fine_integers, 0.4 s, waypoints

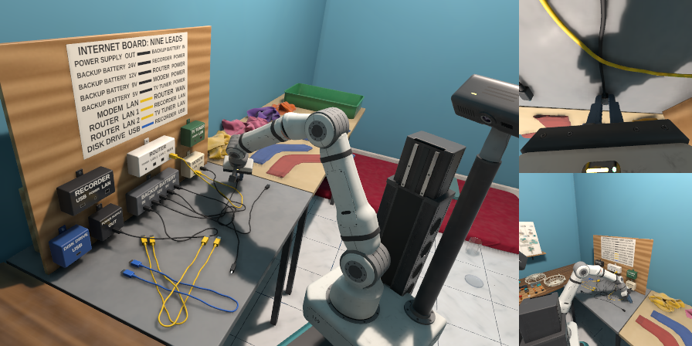R 50 -613 776, -39 -39 -84, 71 -70 0, 11. Base. Camera 833 341 1457, -61 -64 -47, -76 64 10
4990,-61281,77554,25998,10806,-7742,1124,0,0,0

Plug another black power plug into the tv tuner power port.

5093,-61309,79035,25998,10807,-7738,0,-1,-2,1
